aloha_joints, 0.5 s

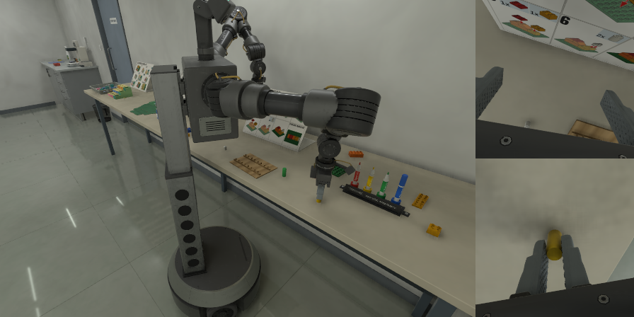R joints 98 53 -124 123 -64 -10 5, 403 -356 35, 0 0 -100, -49 -87 0, 17. L joints 141 37 -147 144 -48 9 -145, 350 299 198, -1 0 -100, 57 -82 0, 110. Torso joints 770. Base. Camera -55 -1015 606, 19 86 -48, 97 -22 -2
[2.459, 0.638, -2.558, 2.512, -0.833, 0.158, -2.526, 1.00, 1.714, 0.928, -2.157, 2.142, -1.123, -0.172, 0.095, 0.15, 0.770, 0.000, 0.000, 0.000]

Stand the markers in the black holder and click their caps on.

[2.459, 0.639, -2.559, 2.513, -0.833, 0.157, -2.527, 1.00, 1.803, 0.939, -2.125, 2.176, -1.191, -0.089, 0.127, 0.00, 0.770, 0.000, 0.000, 0.000]
